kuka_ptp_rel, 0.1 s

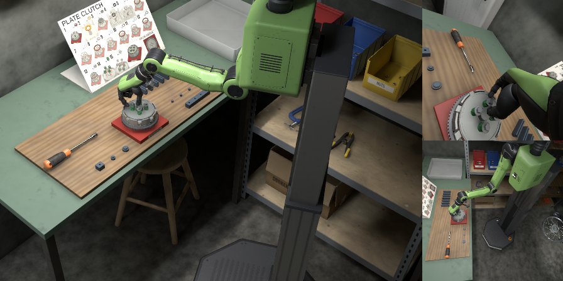R joints 12 2 90 -68 -7, 542 -182 971, -6 -11 -99, 99 8 -6, 11, tips 10 28 124, 21 63 126, 6 45 76, -10 41 68. Torso joints 928. Base. Camera -66 1321 2317, 15 -71 -69, -97 -24 4

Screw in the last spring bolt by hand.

GRIP(3.8)
SET_thumb({thumb_x -2.0, thumb_y 2.1, thumb_z -0.1})
SET_index({index_x 2.1, index_y -2.0, index_z 0.0})
